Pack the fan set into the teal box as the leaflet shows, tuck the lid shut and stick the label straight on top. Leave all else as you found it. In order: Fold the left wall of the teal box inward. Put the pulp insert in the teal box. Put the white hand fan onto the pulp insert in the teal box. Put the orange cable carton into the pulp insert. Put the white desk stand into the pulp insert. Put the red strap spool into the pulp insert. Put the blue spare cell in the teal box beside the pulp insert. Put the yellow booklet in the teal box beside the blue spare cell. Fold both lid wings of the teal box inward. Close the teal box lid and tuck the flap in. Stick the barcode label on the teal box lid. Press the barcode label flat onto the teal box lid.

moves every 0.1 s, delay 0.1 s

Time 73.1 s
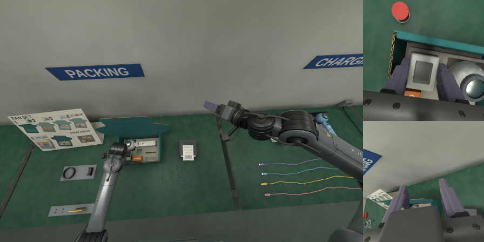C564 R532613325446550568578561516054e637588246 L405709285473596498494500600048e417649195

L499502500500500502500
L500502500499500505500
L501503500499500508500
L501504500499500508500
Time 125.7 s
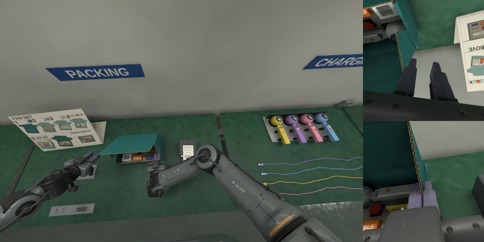C564 R463692293492527596600498509006e528618268 L383666284504575566408478531029e358565184

L503475546505524509540
L524475539501523507530
L540476527496524506500
L550478514491524505500
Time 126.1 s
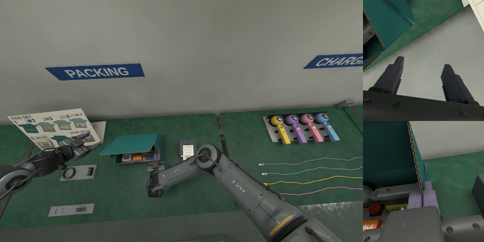C564 R463691293492527596600498509006e528618268 L387654302519574565429465561067e356566191

R501501499500500500500 L554479504488524503500
L557480497487525501500
L557482492486526500500
L557487489486527498500e506504551
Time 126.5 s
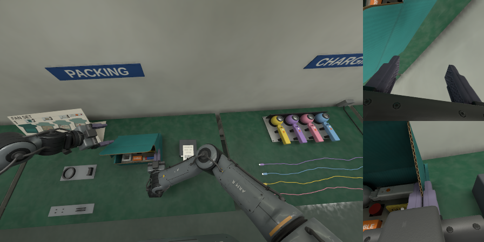C564 R463691293492527596600498509006e528618268 L411644303537584540459476588080e356570206

L554494488487526497500e510502551
L542507490490519497500e510504543
L527520493493512497500
L513521496497506498500
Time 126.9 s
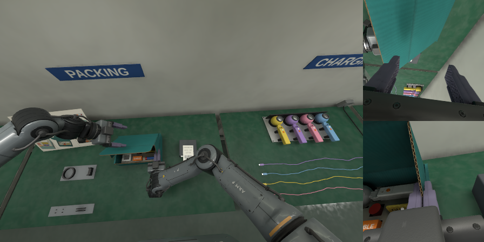C564 R463691293492527596600498509006e528618267 L432644299548587511491493599080e359572227

L504515498
L501510495
L501508491
L501509489
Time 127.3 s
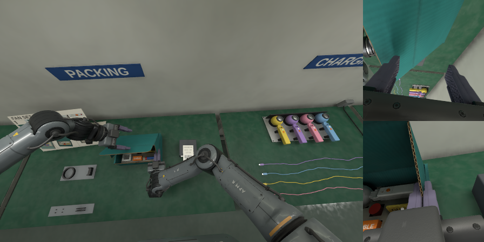C564 R463691293492527596600498509006e528618268 L434651297550586508494494600080e361574230

L501511488
L500514488
L500517489
R501499500 L500519491
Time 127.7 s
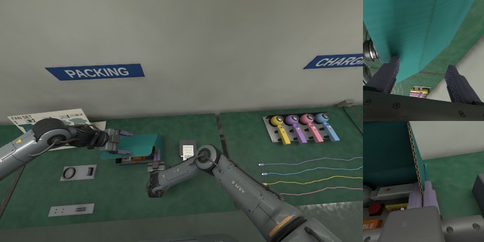C564 R463692292492527596600498509006e528618267 L434655292550586508494494600080e360575227

L500520494
L500520497
L500520499
R501499500 L499519501
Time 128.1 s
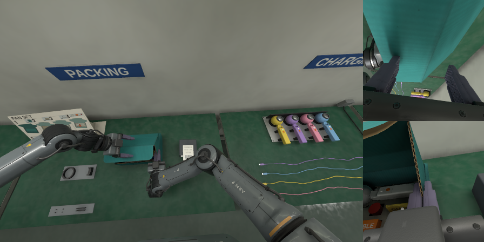C564 R463692292492527596600497509006e528618268 L434663290550586508494495600080e360577227

R501500500500500500500 L499519503500500501500
R501501499501500500500 L499520505496500501500
R501501499502500500500 L499521507492500500500
R501501499 L499519508491500500500
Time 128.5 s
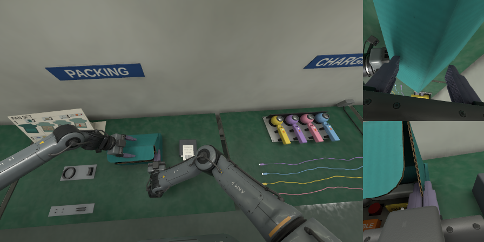C564 R463692292492526596600497509006e528618267 L434671292550586503494500600081e362580230

R501501499502500500500 L499517508491500500500
R501502499502500500500 L499514506492500500500
R501502499502500500500 L499511505494500500500
L500507504497500500500
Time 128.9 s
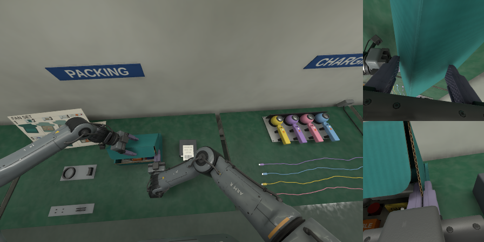C564 R463693292491523597600497509006e526619266 L434677294551585491494514599081e366584240

L500504502
hold
hold
R501500499500500500514
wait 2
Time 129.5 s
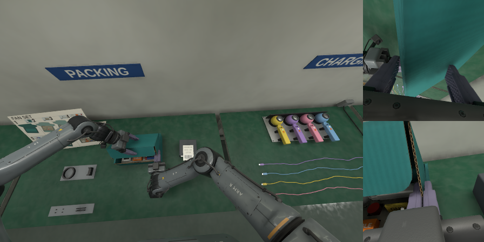C564 R463693292491522597600497509006e526619265 L434677295552585490494516599081e368585242

hold
hold
hold
R500499498
R501498494
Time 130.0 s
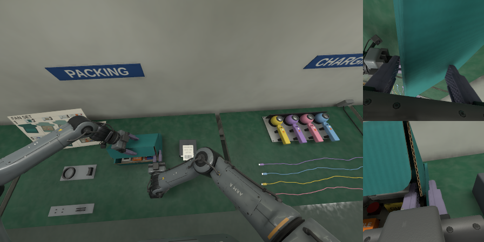C564 R463693292491522597600497510020e526619265 L434678295551585490494515599081e368585242

R501497487
R502496480
R502494475 L500503500501500501500
R502494474 L500507498503500501500e498498496
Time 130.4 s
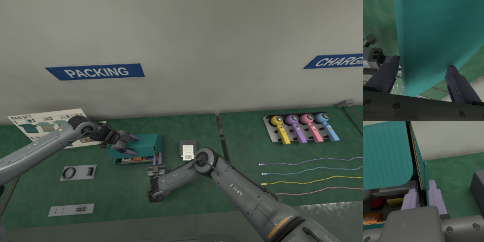C564 R464692286491523597599497510020e527620265 L434678295551585490494515599081e368585242

R502494474 L500511496507500501500
R503494474 L500513493511500501500
R503495478 L501515492513500501500
R501497484 L501516492514500501500
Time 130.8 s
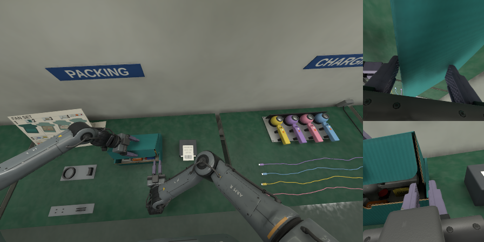C564 R465689275491523597599497510020e527623262 L434682293550586499494505600081e365585237

R501498492 L501516492514500501500
R501499497 L500517493514500501500
L500517495513500501500
L500515496512500501500
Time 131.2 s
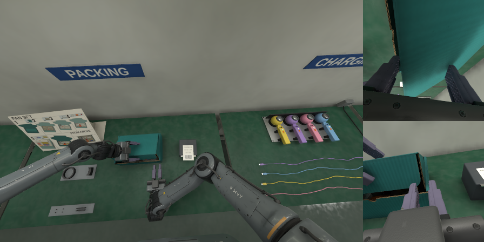C564 R465688270491523597600497509020e528624261 L434688290549585518494483598081e362587228

L500510497506500500513
L500504497496500500500
L500500497488500500500
L500498497484500499500
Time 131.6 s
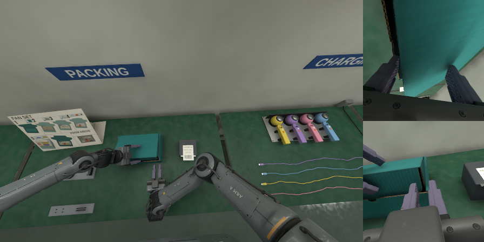C564 R465688270491523597600497509020e527624261 L434692288549583525494474596082e361588225

L500499497484500499500
L501499498486500499500
L501503496490500500500
L501508495495500500500
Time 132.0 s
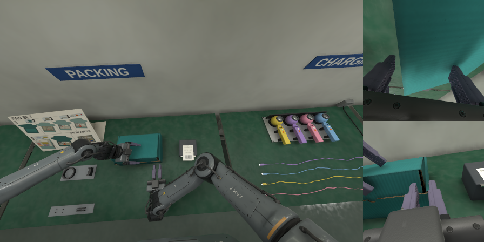C564 R465688270491522597600497509020e527624261 L434691287550586507494495600094e364588231

L501511495
L501512495
L500512496
L500512496
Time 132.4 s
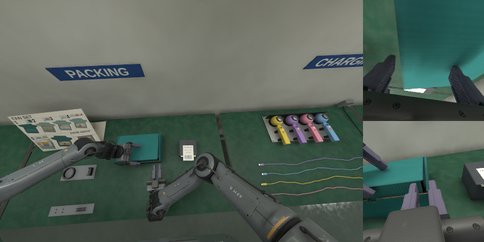C564 R465688270491522597600497509020e527624261 L434694286550586505494498600094e365590233

L500510497
L500509497
L501507498e502501504
L501505498e502500505
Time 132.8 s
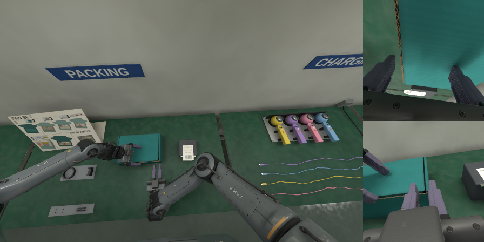C564 R465688270491522597600497509020e527624261 L434698286550586504494498600094e365592233

L500503499
L500503499
hold
hold
R503501504497499500535 L500496498
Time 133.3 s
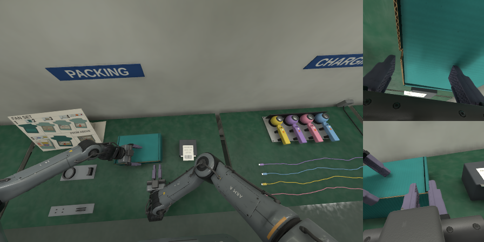C564 R465688270491522597600497509020e528624261 L434699285550586504494499600094e366592234

R508501510493498501500 L501489498
R515500521488496501500 L503477501499499500500
R521500529482493501500 L508469501499496499500
R527500536478490502500 L527475498498487495500
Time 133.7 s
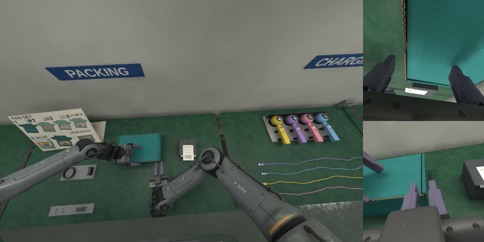C564 R469689275488533594599499513020e534621268 L435694285550587504493500600094e364589233

R531500539476489502500 L547487495496478490500
R535499539475489502500e560442539 L557500492494474487500
R536497538476489501500e568446526 L558507492493473486496
R537493536480489500500e578463509 L559512491493473484500
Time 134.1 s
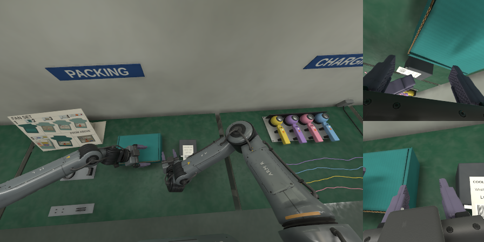C564 R482688291473563573596510527055e559601287 L452687283558580515465508593094e364592230

R539491534485490499500e574476496 L558515489493473483500
R543489532493493495500e554476494 L556518487493475482500
R545486532501496492500e537474495 L554519487493476481500e526546496
R540485529506499492500e532485492 L553520485493477480496e531549490
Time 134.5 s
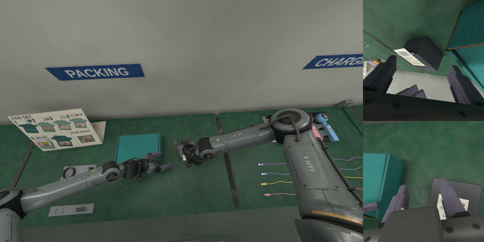C564 R500684307467578554592513538055e589587288 L478693278567567531436531571090e371608230

R534487525508500494500e527493490 L552522482494477479500e537552482
R523492517506500496500e519497492 L548524478494478477496
R513495512504500498500e512500494 L544525474495479476500
R505498506 L535522470495479478496
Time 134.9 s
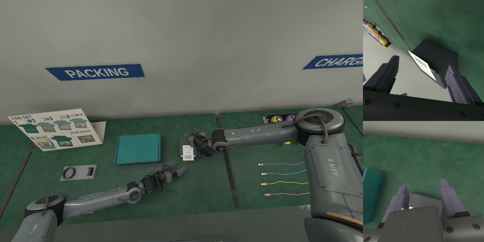C564 R515679318473575560592501540055e600582284 L501703271572548549432560542082e387630223

L527518466494478479500
L515508470491476483496
L506497476486475487500
L500488487483475491496
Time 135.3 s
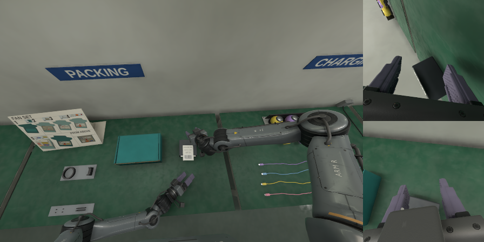C564 R516678319474575561592500540055e602583284 L513710257565533569445583512074e406645203

L498481496482476492500e516505472
L499475502483475492496e521505476
L498473505485474493500e530505475
L499473507487472493496e540505474
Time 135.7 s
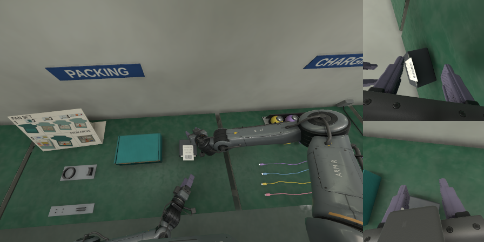C564 R516678319474574561592500540055e602582283 L513701255541546579461587470066e414647189

L498475511490472493500e550505475
L498480514496474494496e553500474
L498486516501477495500e551496474
L499495514504485497496e536495483
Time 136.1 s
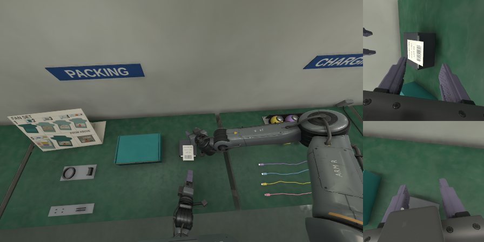C564 R516678319474574561592500539055e602582283 L512691259513555583488584446058e434648178

L500502511505492498500e519498494
L499502507504497499496e507499499
L500501502
L500500500500500500496
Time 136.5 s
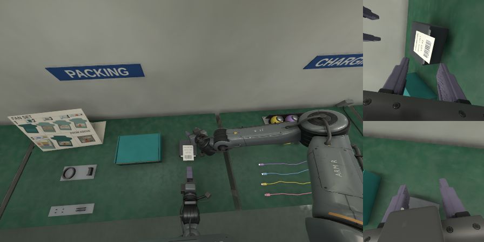C564 R516678319474574561592500539055e602583283 L511690264502550587500587450050e444647173

L500500500
L500500500500500500496
hold
L501500500500500500496
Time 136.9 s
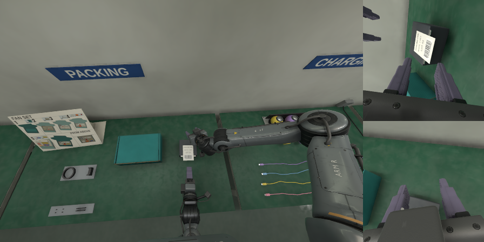C564 R516678319474574561592500539055e602583283 L511690264501550587500587450042e444647173

L501501500
L500501501500500500496
hold
L500500500
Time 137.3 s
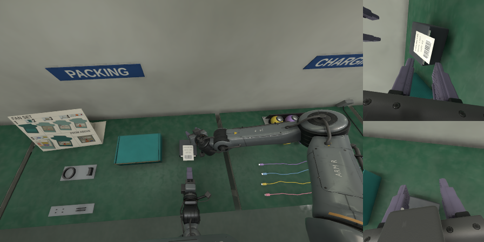C564 R516678319474574561592500539055e602583284 L512691264501550587500587450034e445647173

hold
L500501501501500500500
L500504503503500500500
L500509508506500501500
L501515512509499501500
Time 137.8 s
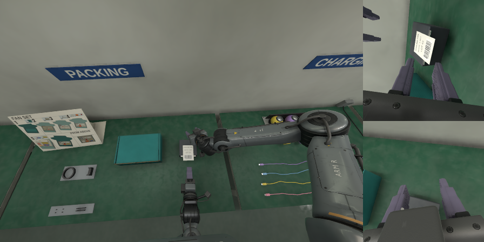C564 R516678319474574561592500539055e602583284 L512691265501548588500588452034e445647174

L501519516512499500500
L501521519513499500500
L500518520511499500500
L500513520507499500500
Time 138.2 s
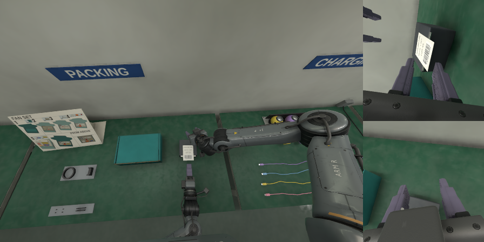C564 R516678319474574561592500539055e602583284 L512700271500532595500595468034e449649180

L500510519503500500500
L500507518501500500500
L499504517
L500503513e501502511
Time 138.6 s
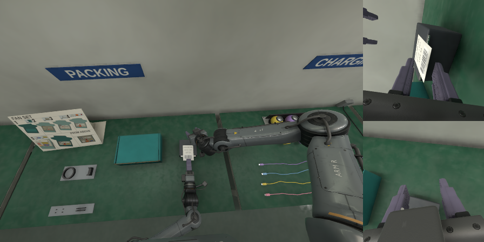C564 R516678319474574561592500539055e602583284 L512704280499525597500597475034e455650186

L500503508
L500501504
hold
hold
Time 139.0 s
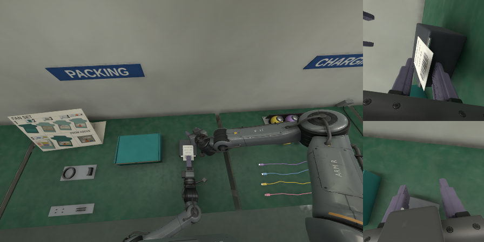C564 R516678319474574561592500539055e602583283 L512705284499526597500597474034e455650189

L499500500500500500496
hold
hold
hold
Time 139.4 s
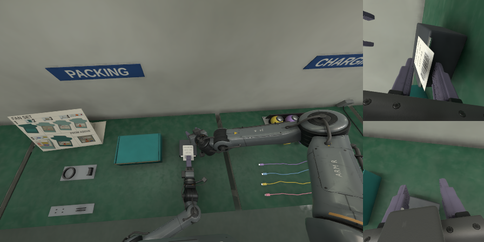C564 R516678319474574561592500539055e602583284 L512705284499526597500597474034e455650189

hold
L500501499500500500496
hold
L500500500500500500496
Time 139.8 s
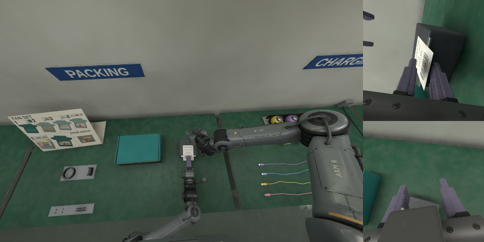C564 R516678319474574561592500539055e602583283 L512705284499526597500597474026e455650189

hold
L500500500500500500496
L500500500
L500500500500500500496
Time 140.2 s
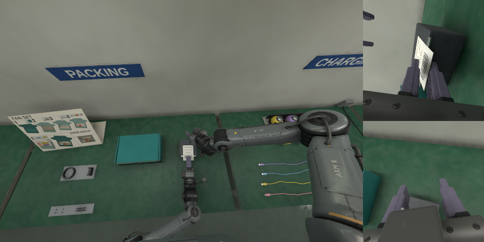C564 R516678319474574561592500539055e602583283 L512705284499526597500597474018e455650189

hold
L500500500500500500496
hold
L500500500500500500497
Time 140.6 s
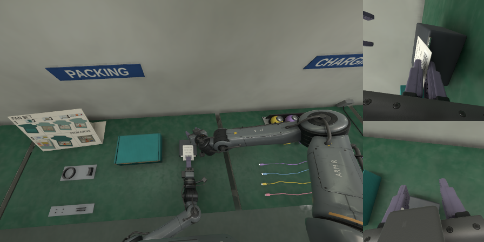C564 R516678319474574561592500539055e602583284 L512705284499526597500597474010e455650189

hold
L500500500500500500497
hold
hold
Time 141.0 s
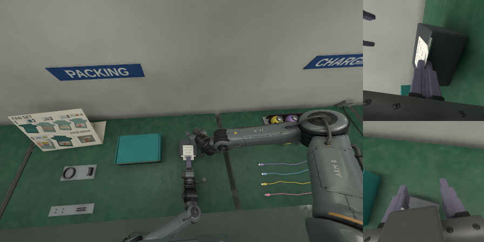C564 R516678319474574561592500539055e602583283 L512705284499525597500597475000e455650189

hold
hold
L500497500
L500492499
L500487499
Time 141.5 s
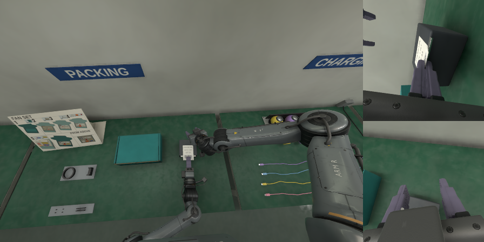C564 R516678319474574561592500539055e602583283 L512704284499525597500597475000e455650189

L500484499
L499477500
L494470501499500499500
L480466503494502497500e464502495
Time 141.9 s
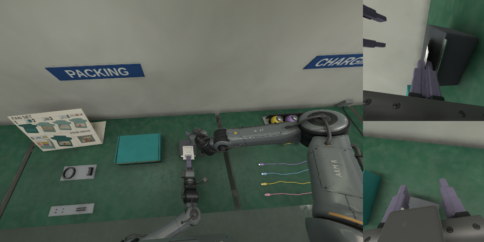C564 R516678319474574561592500540055e602582283 L511697284499526597500597474000e451650187

L465466505489503495500e448500495
L453471507486503493500e444496496
L449477507484503492500e443493498
L448480507484503493500e442489501
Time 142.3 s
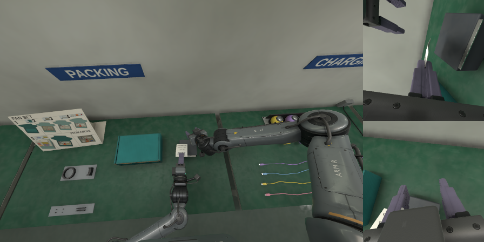C564 R516678319473574561592500540055e602582283 L498683286504540592506591460000e431650185

L446483507486503494500e441484505
L445485508488501496500e440478508
L443487508491499498500e441472509
L441490508498497502500e448470503
